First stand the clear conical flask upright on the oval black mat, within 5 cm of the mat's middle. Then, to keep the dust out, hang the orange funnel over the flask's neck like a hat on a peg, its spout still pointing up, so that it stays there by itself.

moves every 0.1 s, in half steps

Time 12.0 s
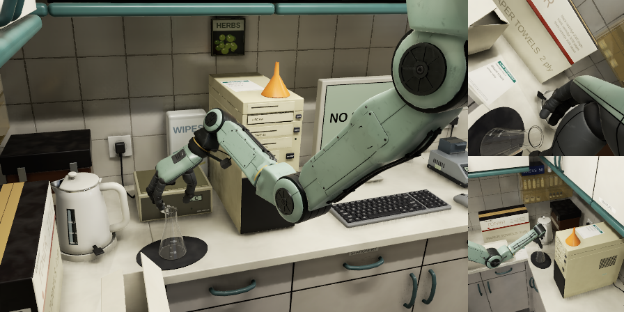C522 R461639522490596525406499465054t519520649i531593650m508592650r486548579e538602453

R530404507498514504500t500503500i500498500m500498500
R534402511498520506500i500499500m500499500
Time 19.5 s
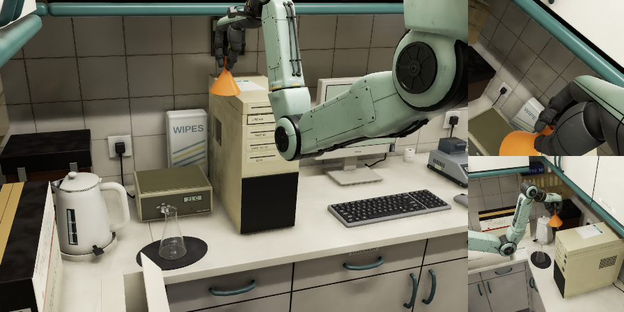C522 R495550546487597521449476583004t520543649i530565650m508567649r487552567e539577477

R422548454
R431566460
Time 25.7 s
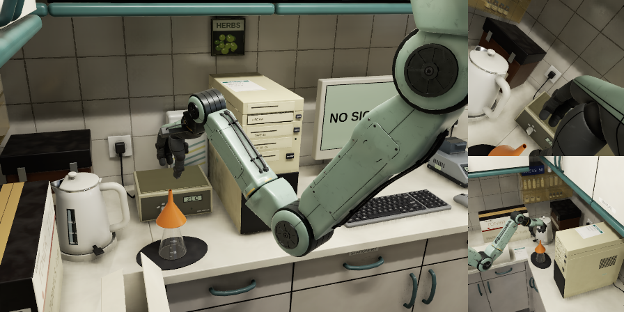C522 R460615521489598515449481584050t519522649i531590650m508590650r487548580e536610437

done
